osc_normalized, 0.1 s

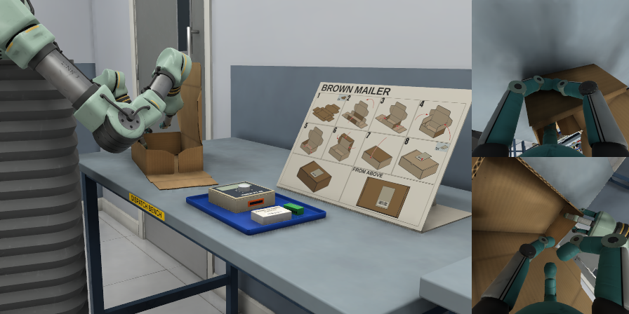R 445 85 936, -2 68 -73, -11 73 68, 9, tips 0 0 147, 17 9 108, -16 9 108. L 413 263 837, 37 -19 -91, 81 54 22, 6, tips 0 9 142, 6 1 139, -15 -9 144. Base. Camera 188 -1342 1125, 32 93 -20, 95 -32 0

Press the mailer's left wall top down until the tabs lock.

[0.028, 0.140, -0.024, 0.014, -0.014, 0.018, 0.87, 0.000, 0.000, 0.000, 0.000, 0.000, 0.000, 0.000, 0.000, 0.000, 0.000, 0.000, 0.000, 0.000, 0.000, 0.000, 0.96, 0.000, 0.000, 0.000, -0.004, 0.006, -0.003, 0.000, 0.000, 0.000, 0.000, 0.000, 0.000]
